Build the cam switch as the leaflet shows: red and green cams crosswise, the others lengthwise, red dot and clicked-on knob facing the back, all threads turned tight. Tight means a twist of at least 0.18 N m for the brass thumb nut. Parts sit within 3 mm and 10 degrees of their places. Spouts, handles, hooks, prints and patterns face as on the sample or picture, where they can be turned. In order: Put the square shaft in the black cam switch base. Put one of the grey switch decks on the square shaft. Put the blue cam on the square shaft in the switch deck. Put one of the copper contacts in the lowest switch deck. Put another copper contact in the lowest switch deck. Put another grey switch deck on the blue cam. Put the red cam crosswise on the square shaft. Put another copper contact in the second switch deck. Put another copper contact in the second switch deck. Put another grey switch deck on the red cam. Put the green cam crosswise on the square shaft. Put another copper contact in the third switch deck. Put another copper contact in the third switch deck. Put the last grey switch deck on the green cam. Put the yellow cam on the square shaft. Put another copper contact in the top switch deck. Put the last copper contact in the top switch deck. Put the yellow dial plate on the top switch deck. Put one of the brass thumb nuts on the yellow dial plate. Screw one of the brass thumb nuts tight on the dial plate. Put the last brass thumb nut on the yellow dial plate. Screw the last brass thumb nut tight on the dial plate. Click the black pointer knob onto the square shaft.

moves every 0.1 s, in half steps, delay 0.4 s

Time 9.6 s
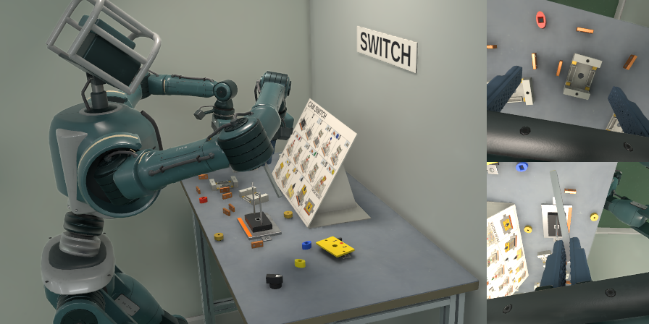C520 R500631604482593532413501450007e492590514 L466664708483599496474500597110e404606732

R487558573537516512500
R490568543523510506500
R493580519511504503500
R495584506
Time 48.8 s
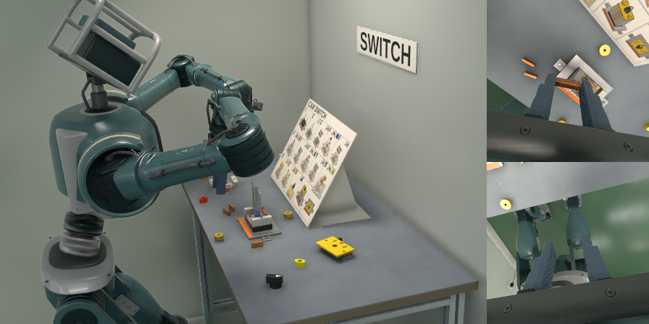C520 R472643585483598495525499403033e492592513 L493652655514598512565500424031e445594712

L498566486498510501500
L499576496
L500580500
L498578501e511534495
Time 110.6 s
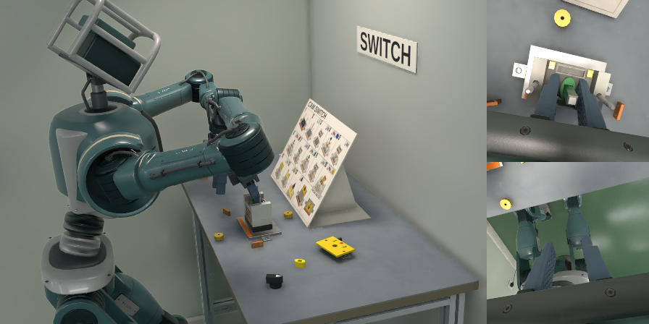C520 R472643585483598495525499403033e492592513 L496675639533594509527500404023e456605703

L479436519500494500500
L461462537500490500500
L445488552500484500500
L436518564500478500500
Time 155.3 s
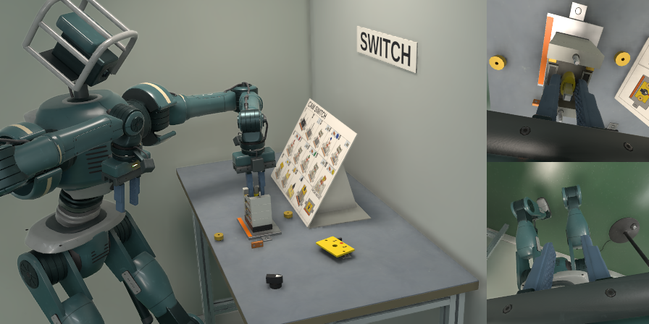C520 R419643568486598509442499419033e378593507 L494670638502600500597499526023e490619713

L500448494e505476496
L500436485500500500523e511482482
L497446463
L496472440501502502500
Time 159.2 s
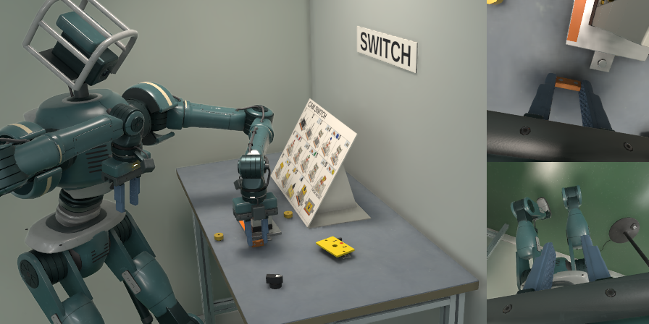C520 R419643568486598509442499419033e378592507 L493690608501600500597499524031e499630683

L473428529501556502500
L473432533500562500500
L475434535500566500500
L482440537500566500500
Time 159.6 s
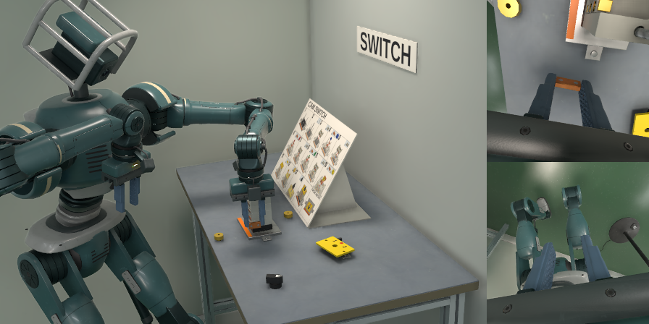C520 R419643568486598509442499419033e378592507 L491676610501600500599499513031e499624685

L494452542502566499500
L510464547502566499500
L526474551500566500500
L540484555500566500500
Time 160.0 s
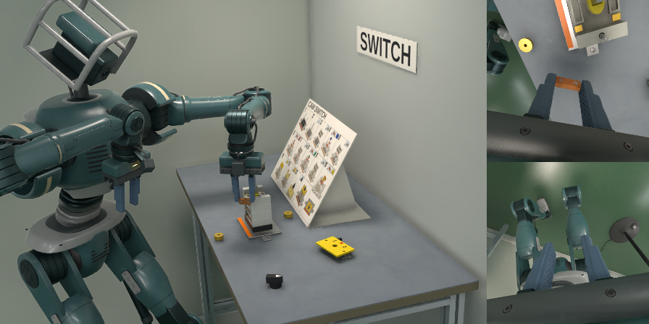C520 R419643568486598509442499419033e378592507 L486661617501600499595499469031e499617691

L549494556500564500500
L550502554502560499500
L543508545502550499500
L530524531500534500500
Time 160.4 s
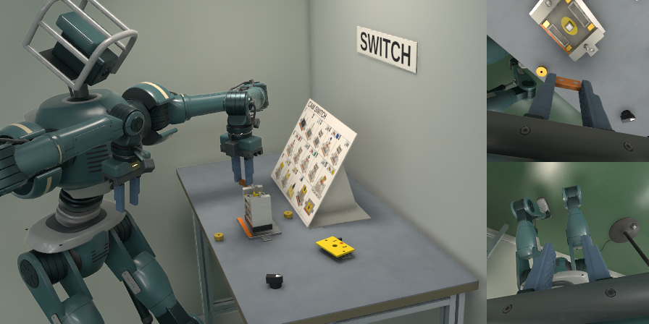C520 R419643568486598510442499419033e378592507 L487653626501600500570499429031e496615700

L518544518500520500500
L509550508500510500500
L503542503
L500526500
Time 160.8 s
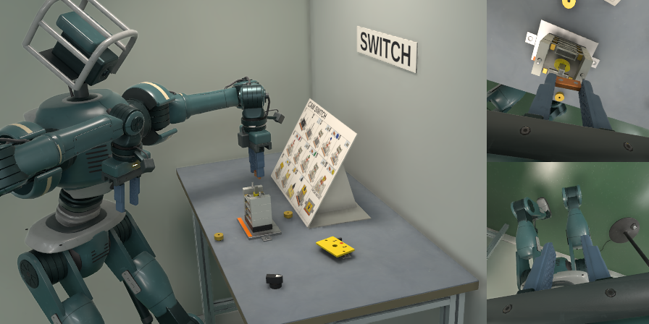C520 R419643568486598509442499419033e378592507 L497653637500600500535500406031e491615710

hold
hold
hold
hold
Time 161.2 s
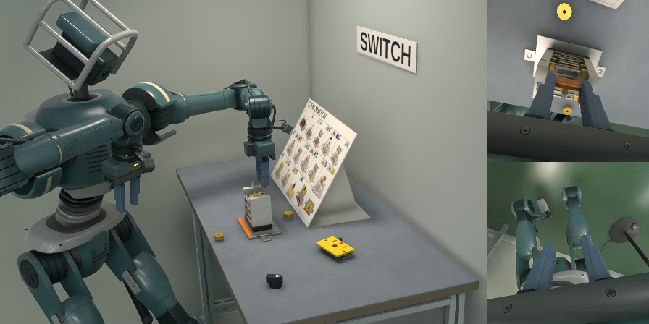C520 R419643568486598509442499419033e378592507 L499662640500600499526500404031e489618714

L499504498499502498500
L499508498498502499500
L498512499
L498514501
L500516500
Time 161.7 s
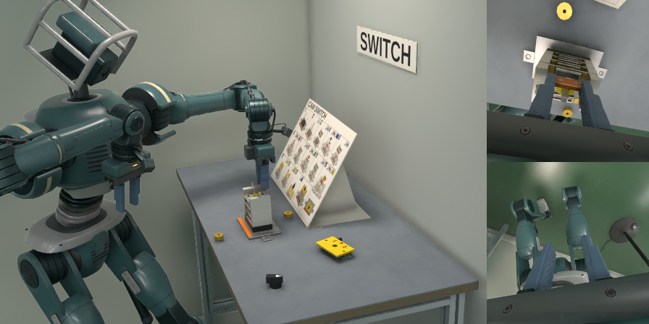C520 R419643568486598509442499419033e378592507 L499663639500600499527499404031e489618714

L500516500
L500512500e500498500
L500510500e500496500
L500508500e500496500
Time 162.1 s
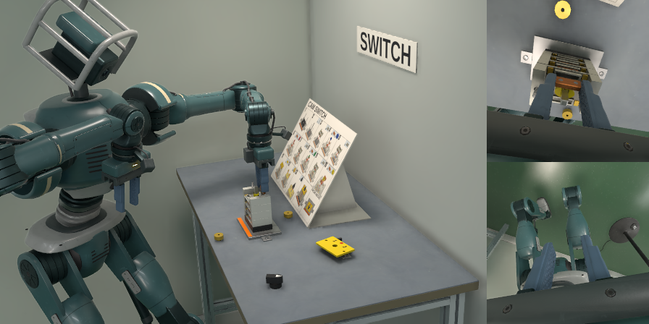C520 R419643568486598509442499418033e378592507 L499666639500600498526498403031e489619714

L500508500
hold
hold
hold
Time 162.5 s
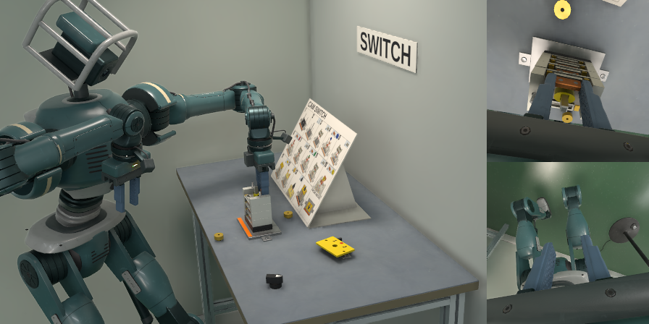C520 R419643568486598509442499419033e378592507 L499669639500600498526498403031e489619714

L500502500500500500510
L500502500500500500503
L500496500
L500480500
L501458504500498500500
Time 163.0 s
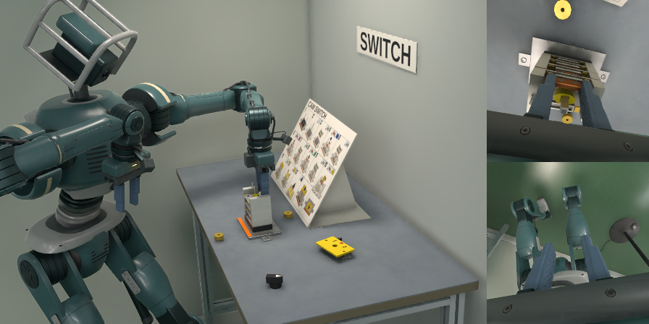C520 R419643568486599509442499419033e378593507 L499669639500600498526498403031e489619714

L501438510500494500500
L502436527499486502493
L503452551499476502500
L506470582497462505500
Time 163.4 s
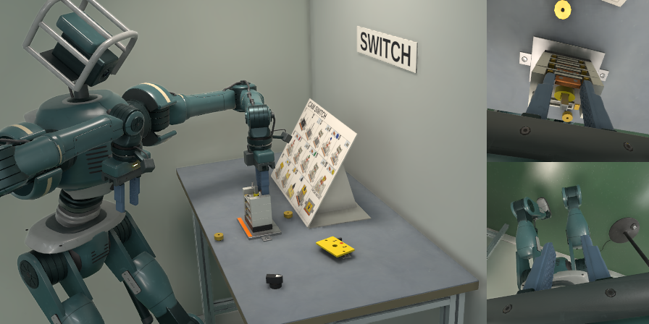C520 R419643568486598509442499419033e378593507 L499666639500600499526498403034e489618714

L508482608496450507500
L511488624495440510500
L512492628494438508500
L513492630494438508500
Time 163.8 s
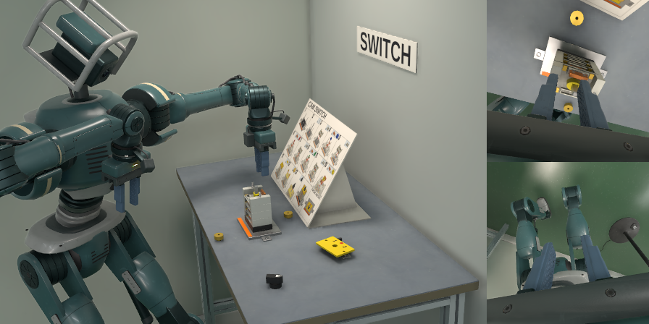C520 R419643568486598509442499418033e378593507 L500655647499600498538498408027e486615719

L511492631494438506500
L513490630494436506500e403496544
L513490630493436504500e413500531
L514490629493436504500e420500525
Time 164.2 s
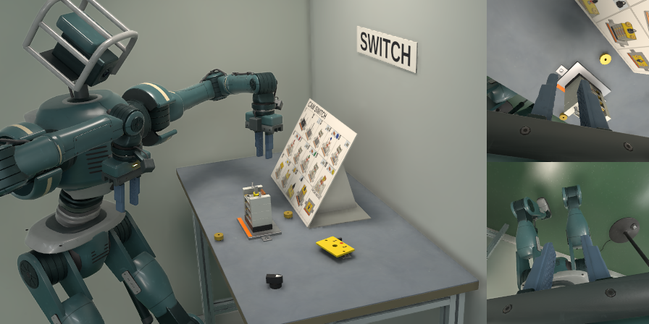C520 R419643568486598510442499419033e377593507 L502653672495600491573497432027e467613737

L514490629492438502500e430500517
L514490629490438501500e443500511
L515492631490436501500e454502508
L519492630491436499500
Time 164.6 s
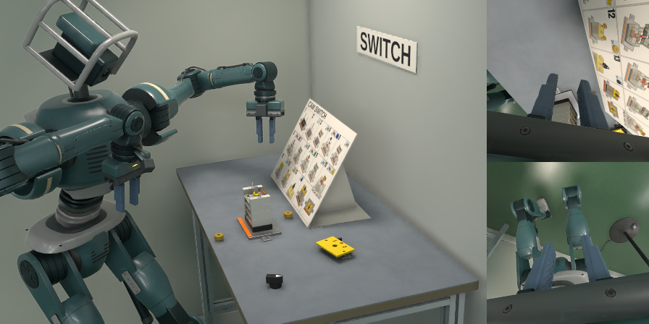C520 R419643568485598510442499419033e377593507 L504651699497598483596498472027e446612747

L523494629493436498500
L531502616493438496500
L546516597493436496500
L568534571492434494500
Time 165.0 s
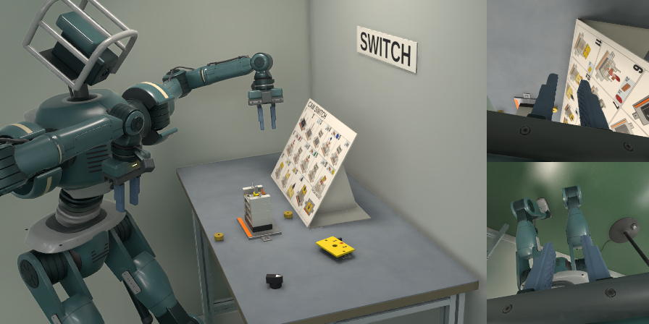C520 R419642568486599509442499419033e378592507 L508649726505597475598500518027e433612750

L591552545494434494500
L606566524496436493500
L614574511495436491500
L615576507497438490500
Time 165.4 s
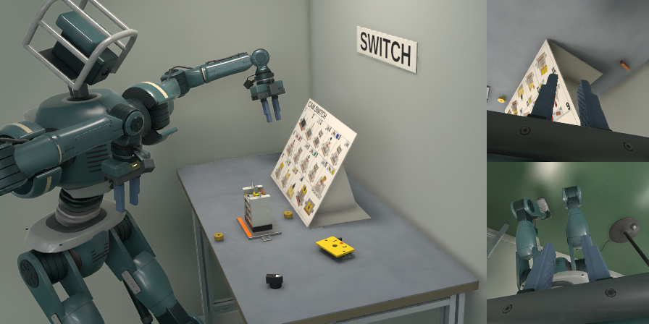C520 R419643568486599509442499419033e378592507 L515651749519595474580501560027e432612750

L616576504497438490500
L605576501499446490500
L584572500500456492500
L554560500500472494500
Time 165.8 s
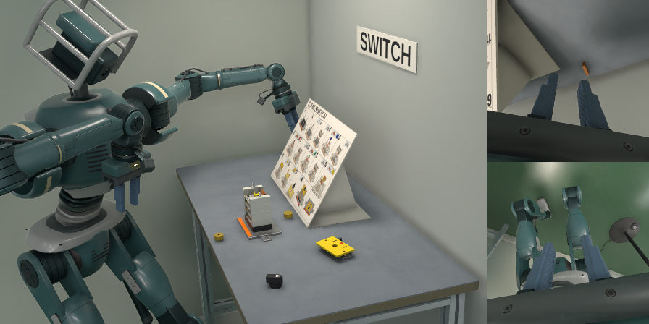C520 R419643568486599509442499419033e378592507 L536665755533592481544502590027e443614748

L529546498501486498500
L511530496
L503514495
hold
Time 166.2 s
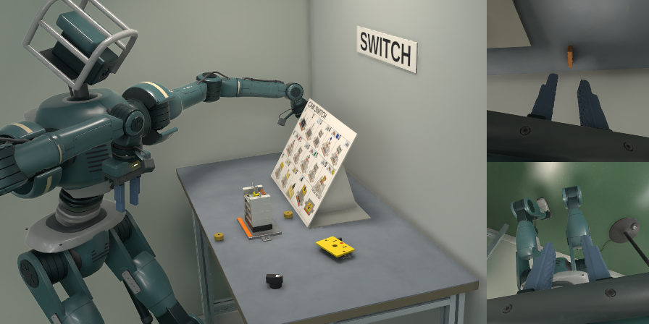C520 R419643568486599509442499419033e378592507 L555679757542590494509503600027e460615741

hold
hold
hold
L502512499499502498500
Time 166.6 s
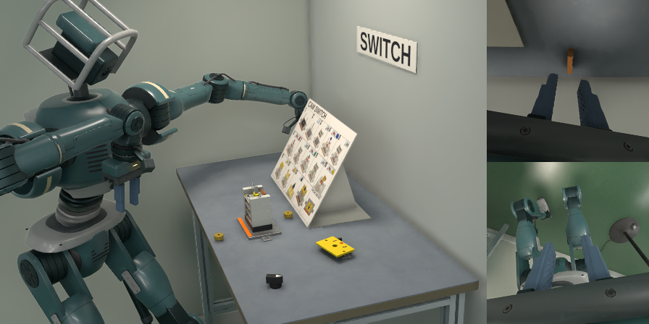C520 R419643568486599509442499419033e378592507 L558685756543590496506502600027e464616739

L502526499
L502536499498502501500
L499538498
L499528498
L500516500
hold
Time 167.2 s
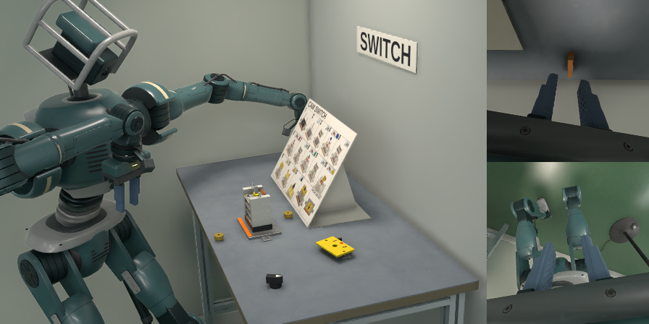C520 R419643568486599509442499419033e378592507 L558687756544590495507502600027e465616738

L500502500
hold
hold
hold
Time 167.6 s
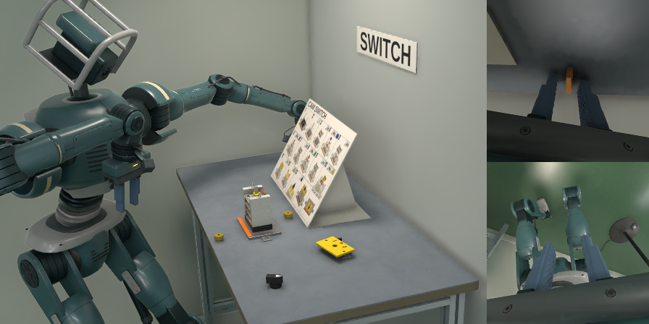C520 R419643568486599509442499418033e378592507 L558693756543590495507503600027e468616736

L498500501
hold
hold
L500500500500500500474
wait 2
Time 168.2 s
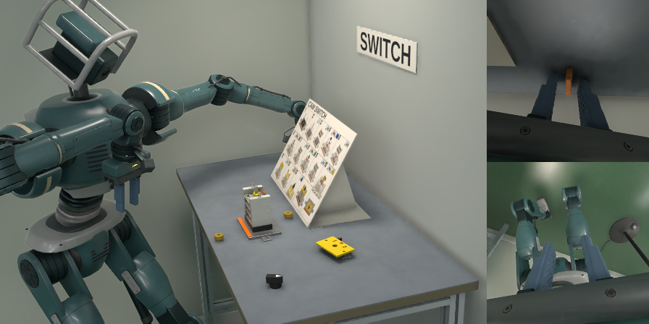C520 R419643568486598509442499419033e378592507 L558693756543590495507503600027e468616736

hold
hold
hold
L500498500
L500486500
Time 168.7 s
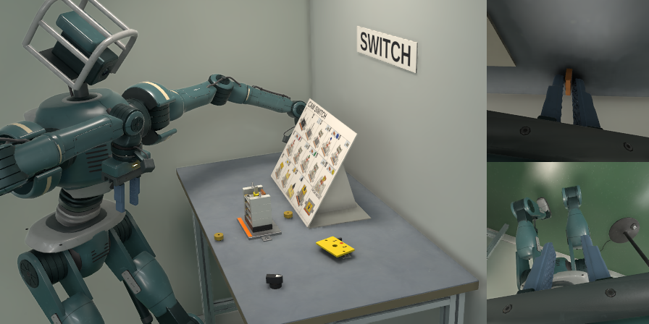C520 R419643568486598509442499419033e378592507 L558693756543590495507503600009e468616736

L498472501500502500500
L485452500499508498500
L466438500498516494500e434500539
L437432500499532490500e406504549
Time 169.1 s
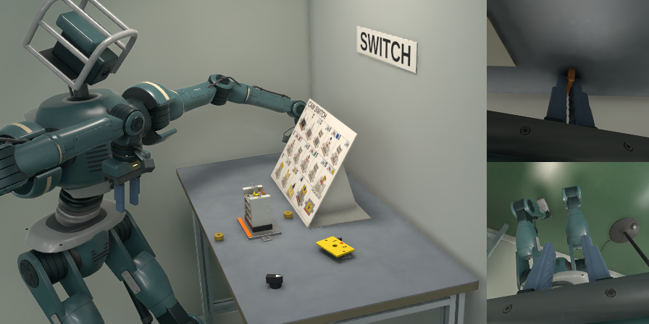C520 R419643568486598509442499419033e378592507 L558693756543590495507503600005e468616736

L412436500498546488500
L395436499496554487500
L386438491492558488500
L389450473493560490500
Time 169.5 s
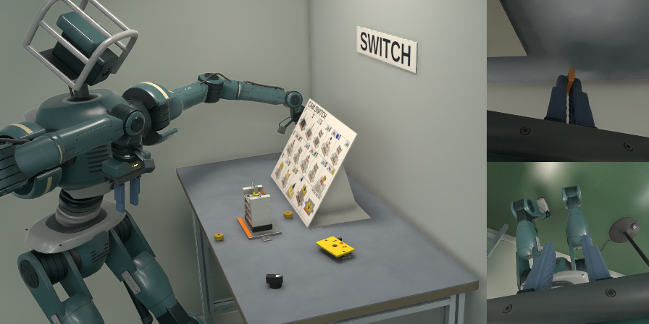C520 R419643568485598509442499419033e378592507 L553683756545589491515503599005e460616741

L395464451494562494500
L409482421498560499500
L420500397501558502500
L431514383506554505500
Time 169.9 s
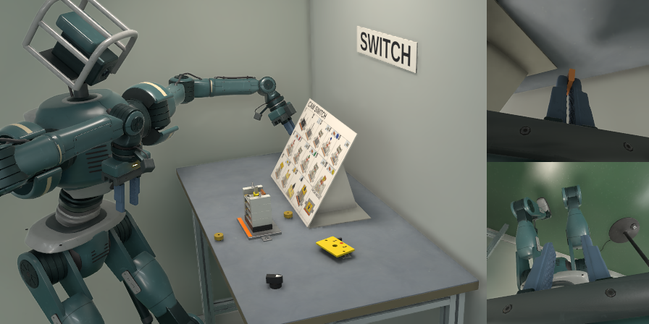C520 R419643568485598509442499419033e378592507 L531670755546584471552502586005e437617749

L435520376506552506500
L439522374506550506500
L439524376507550504500e500496500
L440524378507552504500e504502501
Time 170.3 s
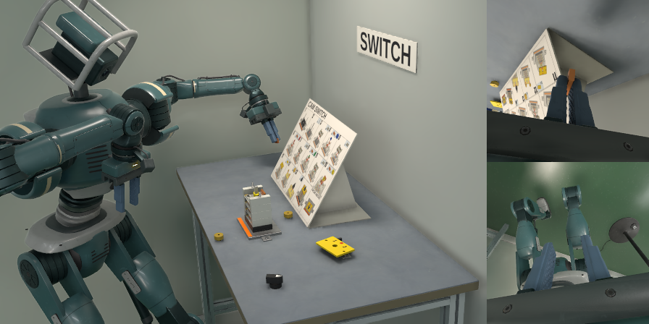C520 R419643568485598509442499419033e378592507 L513667738532583455582500558005e422619750

L440522380507550504500
L448522392507544502500
L457528413504536501500
L472538442502524501500
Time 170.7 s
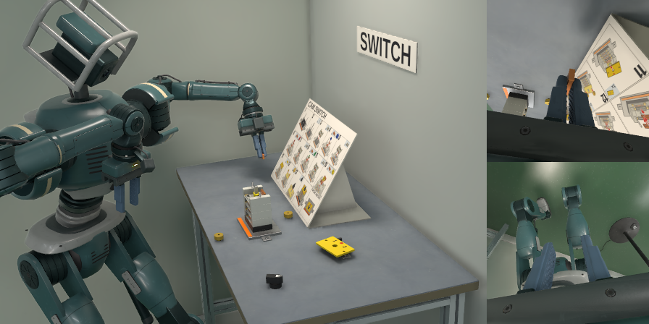C520 R419643568486599509442499419033e378593507 L500671713513587453597499526005e418617750

L484552467502514501500
L492564486e520508498
L497566497
L501552502
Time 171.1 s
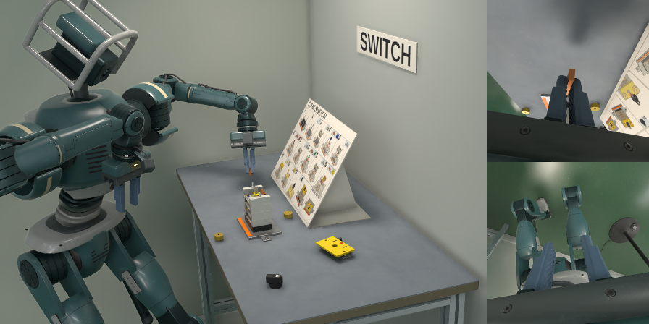C520 R419643568485598509442499418033e378592507 L490676693499589455600499496005e423616750

L501536502
L500522500
L500512500
hold
